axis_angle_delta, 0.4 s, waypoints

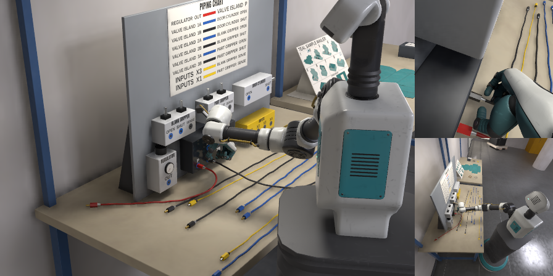R 397 -679 62, 40 2 -92, -54 -80 -25, 12, tips 17 28 106, 18 66 107, 7 43 74, -10 40 65, -22 40 58. Base. Camera 152 1153 963, 13 -91 -40, -99 -14 -1

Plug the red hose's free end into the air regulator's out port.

position: -6.7 9.2 3.4; rotation: -0.34 -0.84 -0.42 0.3; gripper: 1.2; thumb: 0.0 0.0 0.0; index: 0.0 0.0 0.0; middle: 0.0 0.0 0.0; ring: 0.0 0.0 0.1; little: 0.1 0.0 0.1
base: 0.0 0.0 0.0
